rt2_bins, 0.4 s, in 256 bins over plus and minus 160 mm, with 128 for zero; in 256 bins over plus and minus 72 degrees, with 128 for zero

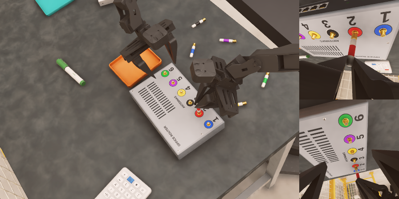R 520 -143 110, -5 52 -85, -100 -7 1, 66. L 510 -6 99, 64 -30 -71, 44 90 2, 7. Camera 708 358 916, -11 -48 -87, -83 53 -18

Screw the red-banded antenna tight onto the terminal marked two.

0 128 128 128 128 128 128 2 128 128 128 131 126 77 244
